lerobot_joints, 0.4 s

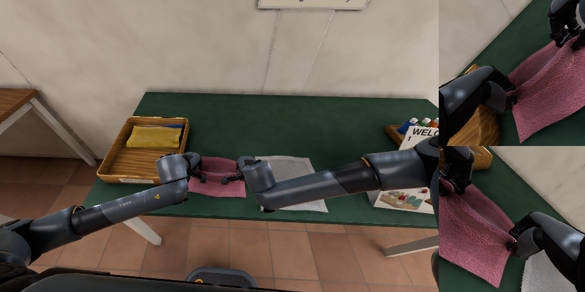R joints 70 53 -108 122 15 -64 111, 479 -56 31, 1 1 -100, 100 7 1, 3, tips 18 43 121, 25 62 125, 6 62 125, -13 56 121. L joints 16 51 -55 123 8 -66 64, 481 124 31, 1 -1 -100, -99 14 -1, 0, tips 18 -44 121, 25 -61 125, 6 -59 124, -13 -54 121. Torso joints 698. Base. Head 4 50. Camera 127 6 629, 64 5 -77, 7 -100 0
{"right_j1.pos": 69.5, "right_j2.pos": 52.8, "right_j3.pos": -108.2, "right_j4.pos": 121.8, "right_j5.pos": 15.0, "right_j6.pos": -64.3, "right_j7.pos": 111.2, "right_grip.pos": 3, "right_thumb_x.pos": 18.4, "right_thumb_y.pos": 42.8, "right_thumb_z.pos": 120.8, "right_index_x.pos": 24.9, "right_index_y.pos": 62.3, "right_index_z.pos": 124.7, "right_middle_x.pos": 5.6, "right_middle_y.pos": 62.2, "right_middle_z.pos": 125.0, "right_ring_x.pos": -13.4, "right_ring_y.pos": 56.1, "right_ring_z.pos": 121.0, "left_j1.pos": 15.9, "left_j2.pos": 51.3, "left_j3.pos": -54.5, "left_j4.pos": 123.1, "left_j5.pos": 8.0, "left_j6.pos": -66.3, "left_j7.pos": 63.8, "left_grip.pos": 0, "left_thumb_x.pos": 17.9, "left_thumb_y.pos": -43.7, "left_thumb_z.pos": 120.6, "left_index_x.pos": 24.8, "left_index_y.pos": -61.0, "left_index_z.pos": 124.9, "left_middle_x.pos": 5.6, "left_middle_y.pos": -59.3, "left_middle_z.pos": 123.8, "left_ring_x.pos": -13.2, "left_ring_y.pos": -54.5, "left_ring_z.pos": 120.7, "t1.pos": 698.3, "forward.pos": 0.0, "left.pos": 0.0, "turn_left.pos": 0.0, "pan.pos": 4.1, "tilt.pos": 50.0}

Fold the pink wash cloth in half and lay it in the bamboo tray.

{"right_j1.pos": 72.1, "right_j2.pos": 55.6, "right_j3.pos": -106.0, "right_j4.pos": 126.1, "right_j5.pos": 19.0, "right_j6.pos": -66.1, "right_j7.pos": 108.9, "right_grip.pos": 0, "right_thumb_x.pos": 21.4, "right_thumb_y.pos": 66.8, "right_thumb_z.pos": 108.8, "right_index_x.pos": 22.9, "right_index_y.pos": 43.6, "right_index_z.pos": 117.5, "right_middle_x.pos": 5.6, "right_middle_y.pos": 50.2, "right_middle_z.pos": 120.1, "right_ring_x.pos": -13.4, "right_ring_y.pos": 55.0, "right_ring_z.pos": 121.0, "left_j1.pos": 17.4, "left_j2.pos": 52.7, "left_j3.pos": -52.1, "left_j4.pos": 127.3, "left_j5.pos": 11.7, "left_j6.pos": -70.3, "left_j7.pos": 62.6, "left_grip.pos": 0, "left_thumb_x.pos": 21.1, "left_thumb_y.pos": -66.1, "left_thumb_z.pos": 109.3, "left_index_x.pos": 22.8, "left_index_y.pos": -41.6, "left_index_z.pos": 117.5, "left_middle_x.pos": 5.6, "left_middle_y.pos": -51.6, "left_middle_z.pos": 120.6, "left_ring_x.pos": -13.3, "left_ring_y.pos": -54.4, "left_ring_z.pos": 120.8, "t1.pos": 698.5, "forward.pos": 0.0, "left.pos": 0.0, "turn_left.pos": 0.0, "pan.pos": 4.2, "tilt.pos": 50.0}
